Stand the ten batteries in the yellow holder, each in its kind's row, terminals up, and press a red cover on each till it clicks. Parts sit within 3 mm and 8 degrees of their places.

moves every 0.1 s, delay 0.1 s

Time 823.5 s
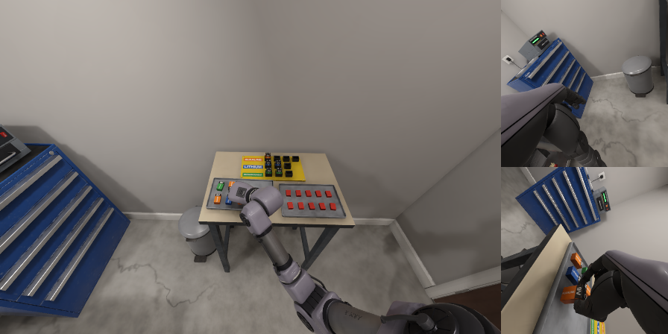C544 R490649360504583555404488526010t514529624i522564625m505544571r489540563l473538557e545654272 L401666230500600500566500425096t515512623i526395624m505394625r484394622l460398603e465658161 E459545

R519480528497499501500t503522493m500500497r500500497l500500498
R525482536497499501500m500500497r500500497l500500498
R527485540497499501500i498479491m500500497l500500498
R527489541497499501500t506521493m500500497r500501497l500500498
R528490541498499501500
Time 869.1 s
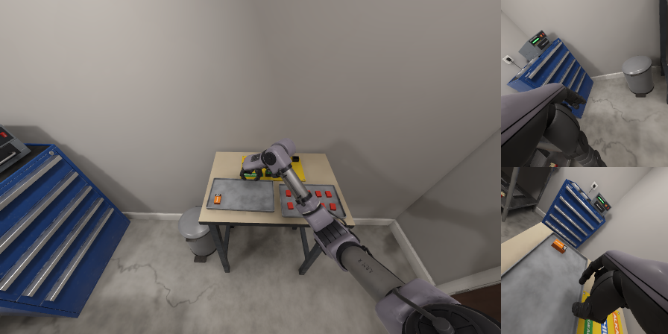C544 R497645380495599514402492519019t515523625i523570625m505544574r489540566l473537559e563633309 L401666230500600500566500425096t515512623i526395624m505394625r484394622l460398603e465658161 E459545

R452506484498500500500
R452507484498500500500
R454508485497500499500
R459508487497500499500
R468509490498500500500
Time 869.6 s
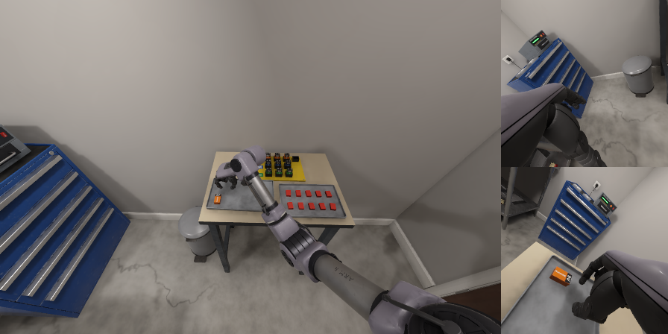C544 R472649372496600508402495519019t515523625i523570625m505544574r489540566l473537559e536634302 L401666230500600500566500425096t515512623i526395624m505394625r484394622l460398603e465658161 E459545

R480509493499500500500
R491506496
hold
hold
hold
hold
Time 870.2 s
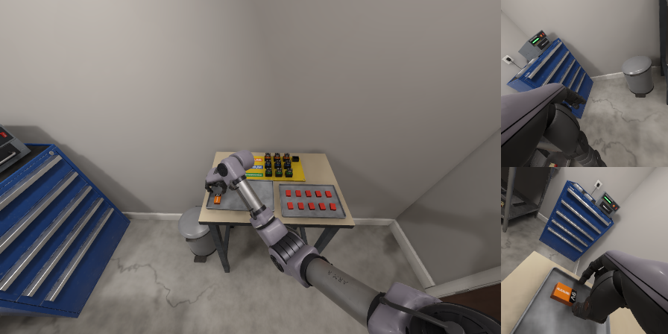C544 R464652369496600507402495520019t515523625i523570625m505544574r489540566l473537559e527633298 L401666230500600500566500425096t515512623i526395624m505394625r484394622l460398603e465658161 E459545

R500506500499500500500
R500512501
R501514500499500499500
R501513500
R500509500
